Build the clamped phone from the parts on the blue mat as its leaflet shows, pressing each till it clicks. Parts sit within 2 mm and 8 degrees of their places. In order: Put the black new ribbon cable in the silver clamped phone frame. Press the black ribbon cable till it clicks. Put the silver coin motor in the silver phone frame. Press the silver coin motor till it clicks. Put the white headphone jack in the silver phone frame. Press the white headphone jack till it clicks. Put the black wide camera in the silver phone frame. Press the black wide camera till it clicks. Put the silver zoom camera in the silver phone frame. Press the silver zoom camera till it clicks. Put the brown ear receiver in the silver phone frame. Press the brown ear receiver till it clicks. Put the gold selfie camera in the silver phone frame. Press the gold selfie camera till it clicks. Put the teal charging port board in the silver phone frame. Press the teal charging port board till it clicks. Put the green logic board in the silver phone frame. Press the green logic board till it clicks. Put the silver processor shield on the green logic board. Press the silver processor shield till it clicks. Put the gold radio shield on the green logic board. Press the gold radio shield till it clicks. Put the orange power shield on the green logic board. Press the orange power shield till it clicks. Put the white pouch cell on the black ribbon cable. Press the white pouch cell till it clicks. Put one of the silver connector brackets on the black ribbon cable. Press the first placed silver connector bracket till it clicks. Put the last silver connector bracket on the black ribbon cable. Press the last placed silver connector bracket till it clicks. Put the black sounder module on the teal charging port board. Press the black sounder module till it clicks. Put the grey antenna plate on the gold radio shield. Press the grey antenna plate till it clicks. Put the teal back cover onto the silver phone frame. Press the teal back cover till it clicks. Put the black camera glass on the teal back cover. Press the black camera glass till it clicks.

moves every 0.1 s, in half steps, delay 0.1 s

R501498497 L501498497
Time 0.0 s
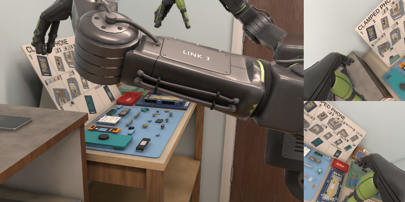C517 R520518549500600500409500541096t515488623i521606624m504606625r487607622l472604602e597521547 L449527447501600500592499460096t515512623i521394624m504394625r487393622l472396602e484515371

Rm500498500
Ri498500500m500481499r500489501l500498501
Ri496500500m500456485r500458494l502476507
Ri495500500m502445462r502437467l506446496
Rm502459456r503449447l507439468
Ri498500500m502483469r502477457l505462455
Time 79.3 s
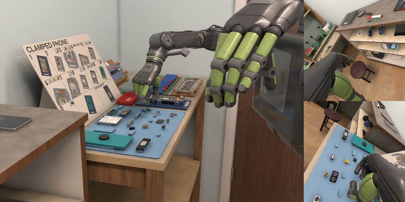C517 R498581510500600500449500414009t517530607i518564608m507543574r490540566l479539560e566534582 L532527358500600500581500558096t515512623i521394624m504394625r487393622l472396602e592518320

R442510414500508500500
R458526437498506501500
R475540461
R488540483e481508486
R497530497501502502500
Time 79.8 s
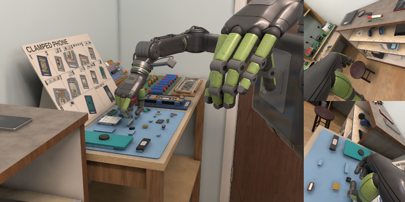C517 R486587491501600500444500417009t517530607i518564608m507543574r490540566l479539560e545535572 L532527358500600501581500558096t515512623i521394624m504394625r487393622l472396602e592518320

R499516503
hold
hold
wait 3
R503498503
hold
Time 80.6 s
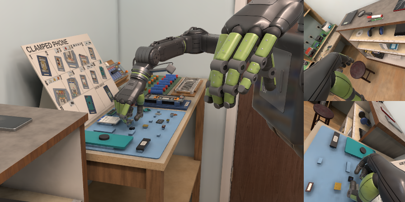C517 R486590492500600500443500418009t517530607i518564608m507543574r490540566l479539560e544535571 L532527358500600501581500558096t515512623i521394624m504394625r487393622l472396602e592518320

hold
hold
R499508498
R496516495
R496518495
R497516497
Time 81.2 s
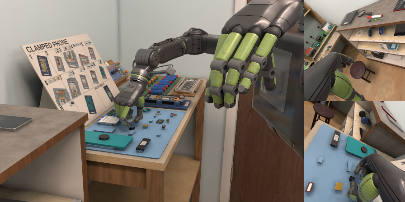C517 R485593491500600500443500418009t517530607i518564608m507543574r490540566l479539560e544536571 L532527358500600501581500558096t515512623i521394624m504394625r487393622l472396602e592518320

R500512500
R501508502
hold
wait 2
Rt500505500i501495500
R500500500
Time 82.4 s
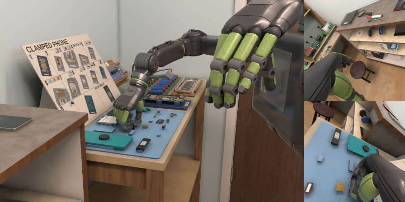C517 R485595491500600500443500418002t517534607i518559608m507543574r490540566l479539560e543537570 L532527358500600501581500558096t515512623i521394624m504394625r487393622l472396602e592518320

Rt501504498i501496498
Rm500500497r500500497l501501497
Rm500500497r500500497l500500497
Rt500503498m500500497
Rm500500497r500500497l500500498
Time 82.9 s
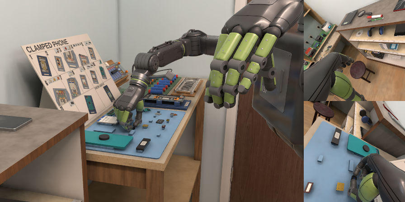C517 R485596491500600500443500418002t518533606i519558607m507543570r490540562l479539556e543537570 L532527358500600501581500558096t515512623i521394624m504394625r487393622l472396602e592518320

hold
Rm500500497r500501498l500501499
hold
hold
R500486500m500501499r499501499l500501499
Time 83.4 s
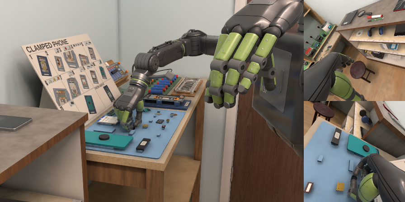C517 R485596491500600500443500418002t518533606i519558608m507543566r490541558l479540553e543537570 L532527358500600501581500558096t515512623i521394624m504394625r487393622l472396602e592518320

R501466502
R504446514
R507432536500496500500
R511438571500492500500
R517466606500488500500
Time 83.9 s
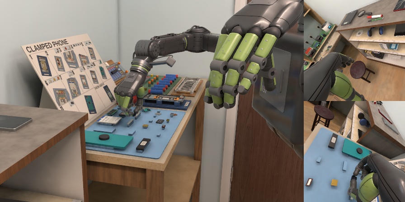C517 R486583496500600500445500417003t518533606i519558608m507544565r490542558l478541552e546534572 L532527357500600501581500558096t515512623i521394624m504394625r487393622l472396602e592518320

R521490626499484498500
R522498632499482498500
R520498633500480500500
R519500631500480500500
R519500625500482500500
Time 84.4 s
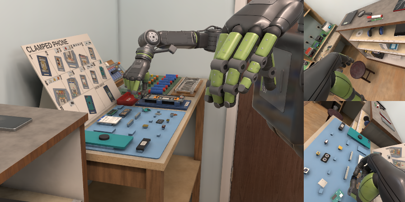C517 R492581531500600500458500409003t518533606i519558608m507544565r490542558l478541552e566535582 L532527358500600501581500558096t515512623i521394624m504394625r487393622l472396602e592518320

R518502614502484499500
R516508598502488499500
R511520576502492499500
R505530548
R502532521502498499500
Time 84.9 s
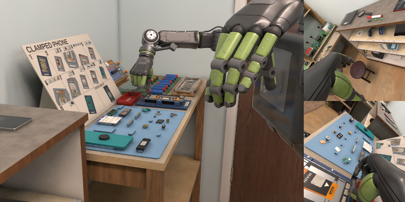C517 R496584557500600500468500405003t518533606i519558608m507544565r490542558l478541552e573536584 L532527358500600501581500558096t515512623i521394624m504394625r487393622l472396602e592518320

R500522504
R499510498
hold
hold
R500498500
R500500500
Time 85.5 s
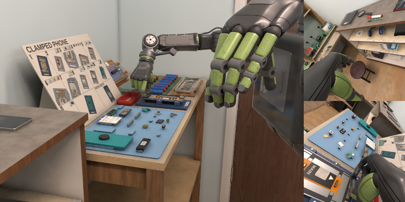C517 R496588559500600500469500405003t518533606i519558608m507544565r490542558l478541552e573537584 L532527358500600501581500558096t515512623i521394624m504394625r487393622l472396602e592518320

R499502503500504500500
R499504503500506500500
R499504503
R500504500
hold
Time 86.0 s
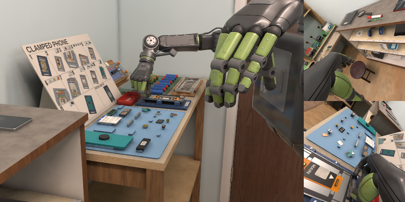C517 R496589559500600500466500406003t518534606i519558608m507544565r490542558l478541552e574537584 L532527358500600501581500558096t515512623i521394624m504394625r487393622l472396602e592518320

R500500500
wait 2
Rt499502499
Rt500501500i500499500
Rt500499500i500501500
R500496500t500498500i500502500
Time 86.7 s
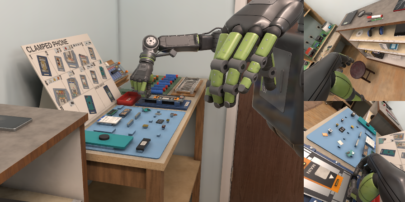C517 R496589559500600500467500406003t518534606i519558608m507544565r490542558l478541552e574537584 L532527358500600501581500558096t515512623i521394624m504394625r487393622l472396602e592518320

R500494500
R498492501t500499500i500502500m500500503r500500502l500500502
R496494500t500501500i499501500m500499506l501498503
Rt500501500m500500506r501497504l501498503
Rm499500505r501497504l501499503
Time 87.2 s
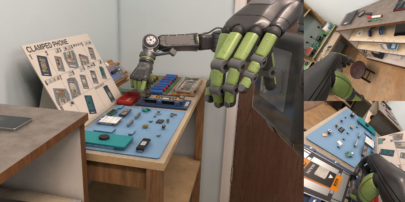C517 R496588560500600500466500406005t518532606i519561608m507544568r490542559l478540554e574537584 L532527358500600501581500558096t515512623i521394624m504394625r487393622l472396602e592518320

R500498500l500499503
Rm500500502r500500502l500500502
Rm500500502r500500502l500500502
hold
R499498498r500501501l500500502
Rr500501501
hold
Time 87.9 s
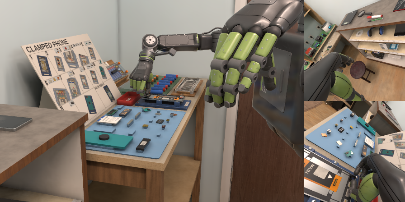C517 R495588560500600500467500406005t518533606i518561608m506543574r491539565l478539559e573537584 L532527358500600501581500558096t515512623i521394624m504394625r487393622l472396602e592518320

hold
Rt500505500i501495500
hold
Ri501495500
Ri500495500
Ri500495500
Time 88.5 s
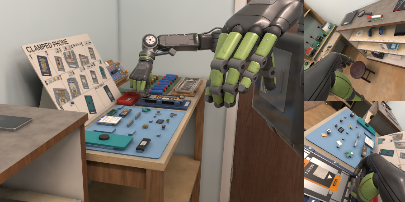C517 R495588560500600500467500406000t518537606i519556608m506544574r491540565l478539560e573537584 L532527358500600501581500558096t515512623i521394624m504394625r487393622l472396602e592518320

Rt499501500i500496500
Rt500502500
Rt500504500
Rt500504500
Rt500500499i500498499
R499500498t500501499i501496498m500500499r499501499l501500498
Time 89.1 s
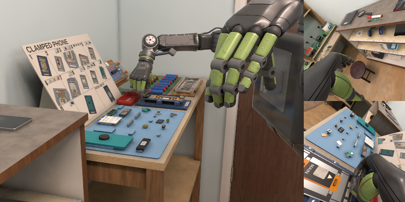C517 R495588560500600500467500406000t517540607i519553609m506544574r491540565l478539560e573537584 L532527358500600501581500558096t515512623i521394624m504394625r487393622l472396602e592518320

R499502498m500500497r499501498l501500497
R499506498m500500497r500500497
R500510500m500500497r500500497l500500498
R502514499m500500497r500501498l500501498
R502518499500500500500t501505498i501495498r500501498
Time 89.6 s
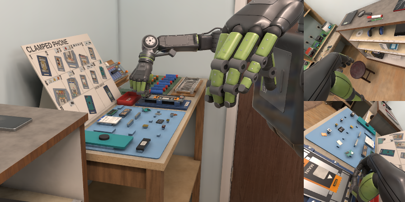C517 R495589559500600500467500406000t517539606i520551607m506544570r490540562l479539557e573537584 L533527358500600501581500558096t515512623i521394624m504394625r487393622l472396602e592518320

R501518502t501508496i501493496m500500497r500501498l500501498
R503518501m500500497r500500497l500501498
R503514501m500500497l500501498
R503506501m500500497r500501497l500501498
R503496501l500501498
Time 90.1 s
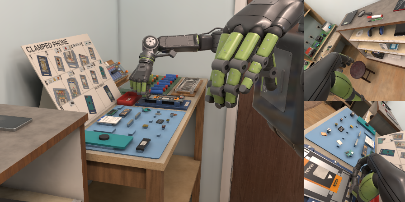C517 R495590559500600500466500406000t517540605i521550606m506544566r490541559l478541553e573537584 L533527358500600501581500558096t515512623i521394624m504394625r487393622l472396602e592518320

R503486501m500501498r500501498l500501498
R500484500r499501498
R499490498m500501499
R499496498
hold
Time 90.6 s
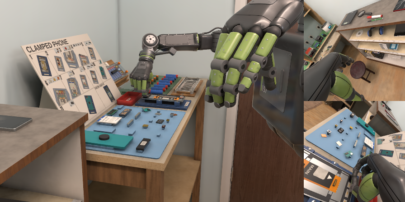C517 R495588559500600500467500406000t517540606i521550607m506545563r489543556l478542551e573537584 L532527358500600501581500558096t515512623i521394624m504394625r487393622l472396602e592518320

hold
R504480494t501506497i499495497r500500501
R511466480t501500499i499501499m500499505r500499504l501498502
R528468453t501493500i499510501m500498508r501498508l501498506
R544480425t501491501i499513501m500499506r500499506l501498507
R555490405500498500500t500492501i498510501
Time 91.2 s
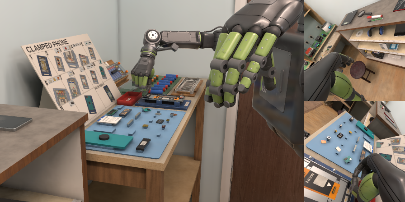C517 R498583554500600500467500406000t518539605i519553607m506543567r490541560l478540554e576536585 L532527358500600501581500558096t515512623i521394624m504394625r487393622l472396602e592518320

R562496395m500501505r500500502l500499503
R561500398m500500504r500500502
R554504407t499500500m500500502
R541514428t500501500m500500501r500500501
R530526448497498499500r500499501
